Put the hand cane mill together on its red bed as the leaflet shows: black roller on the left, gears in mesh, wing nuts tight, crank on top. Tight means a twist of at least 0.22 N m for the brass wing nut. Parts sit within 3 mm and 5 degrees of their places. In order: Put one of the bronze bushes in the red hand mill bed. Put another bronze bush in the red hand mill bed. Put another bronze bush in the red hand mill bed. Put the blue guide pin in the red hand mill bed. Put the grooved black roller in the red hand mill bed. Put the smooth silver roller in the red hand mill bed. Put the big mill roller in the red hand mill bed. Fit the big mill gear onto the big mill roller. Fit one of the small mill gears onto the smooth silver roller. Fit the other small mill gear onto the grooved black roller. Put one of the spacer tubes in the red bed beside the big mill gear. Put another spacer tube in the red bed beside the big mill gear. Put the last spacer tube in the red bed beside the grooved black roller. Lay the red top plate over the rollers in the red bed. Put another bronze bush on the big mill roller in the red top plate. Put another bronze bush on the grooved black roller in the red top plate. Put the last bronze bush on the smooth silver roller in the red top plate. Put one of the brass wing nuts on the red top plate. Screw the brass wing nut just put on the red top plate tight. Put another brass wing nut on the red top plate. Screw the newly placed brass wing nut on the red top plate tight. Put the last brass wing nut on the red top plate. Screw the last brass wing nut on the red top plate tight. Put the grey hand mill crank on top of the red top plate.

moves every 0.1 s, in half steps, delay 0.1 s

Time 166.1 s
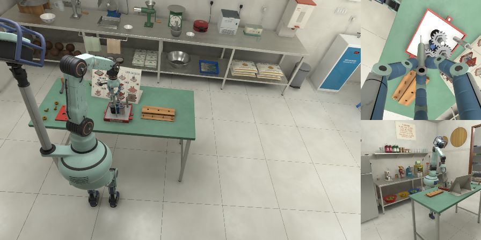C547 R409791573496600498503503600012t500486646i514508646m489507646e380687505

R498508499504500495500
R497508500
R500510500
R500510500
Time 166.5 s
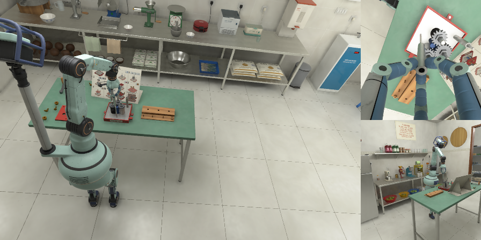C547 R409792573498600500503501600012t500486646i514508646m489507646e380687505

R500510500
R500508500
R500508500
R500510500
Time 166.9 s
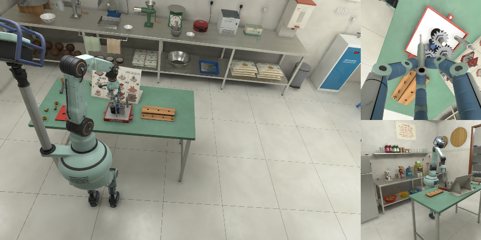C547 R409795573498600500503501600012t500486646i514508646m489507646e380688506

R500508500
hold
hold
R500512500
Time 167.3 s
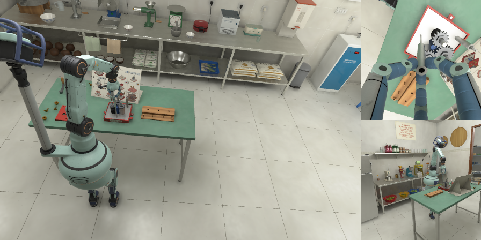C547 R409796573498600499503501600012t500486646i514508646m489507646e381688506

R500528500
R500544500
R498552499
R498558499i485491491m513493492
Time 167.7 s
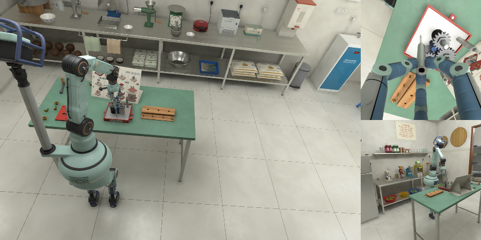C547 R409802573498600499503501600012t500486646i514508646m489507646e382689509

R500562500t501512494i483489490m515492491
R500562500t501514492i482488488m517491489
R498560499t501515492i481488488m518490489
R498554499t501515492
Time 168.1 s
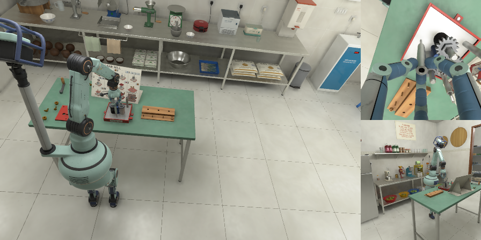C547 R409815573498600499503501600012t500486646i514507646m489507646e385692518

R498548499
R498538499
R498526499
R498514499
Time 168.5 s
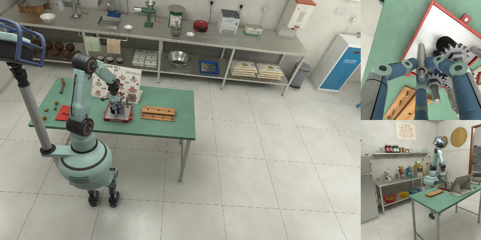C547 R409826573498600499503501600012t500487646i514507646m490507646e388695525

hold
Rt501514493i480490488m517488489
hold
Rt501511495i485492492m513491492
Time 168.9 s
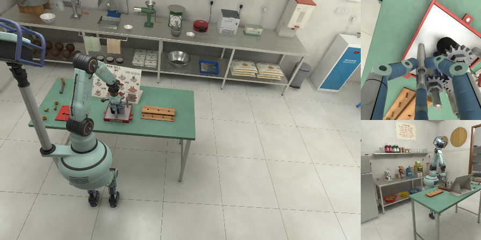C547 R409827573498600500503500600012t500487646i514507646m489507646e388696526

R498500499t500504499i495497498m505497498
Rt500499500i501500500m499501500
R500500500t500497500i503501500m498502500
R500500500t500495500i504502500m497502500
hold
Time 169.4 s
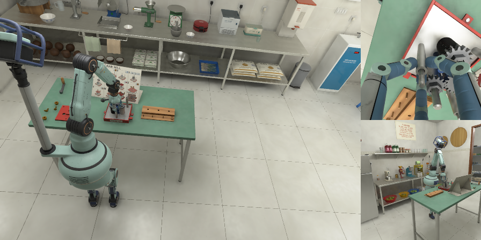C547 R409827573498600500503501600017t500484646i516508646m487509646e388696526

Rt500498500i501501500m498501500
R500494500t500499500m497501500
R500476500t500499500i500501500m497501500
R500452500t500494500i504503500m493503500
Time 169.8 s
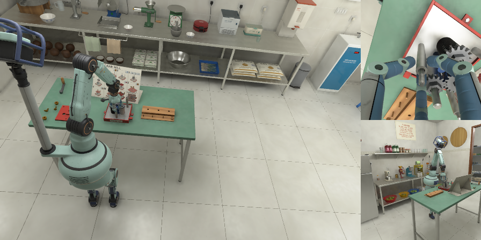C547 R409826573498600499503501600022t500481646i518509646m485510646e388696526

R494432501t500492500i506504500m492504500
R486424502
R462444501498500499500
R433476503
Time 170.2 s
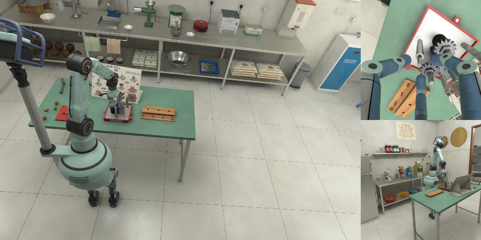C547 R406812573499600500503500600037t500473646i523513646m477514646e384691516

R409508505
R394528506
R389540505
R389544505502500501500
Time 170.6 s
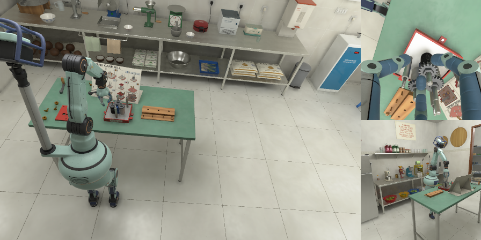C547 R386814574500600499503501600038t500473646i523513646m476514646e379690514

R389548505
R389548505
R389546505
R389546505
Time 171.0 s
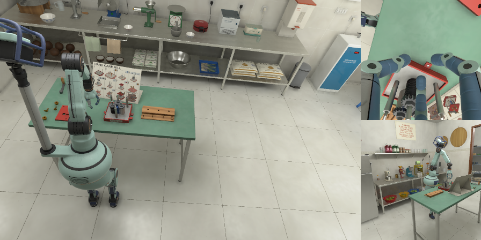C547 R362824575500600499503501600039t500473646i524513646m476514646e373693522

R390548504500500500500
R390548504
R389548505
R389548505
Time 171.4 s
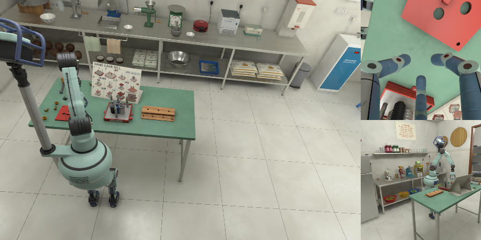C547 R338834576501600499503501600039t500473646i524513646m476514646e361700532

R395546504
R406542503
R429532502
R452522502
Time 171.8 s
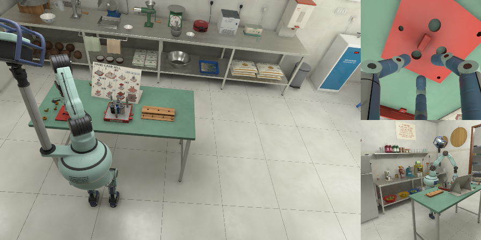C547 R316843577501600499503501600039t500473646i524513646m476514646e348709539

R476510502
hold
R500500500
hold
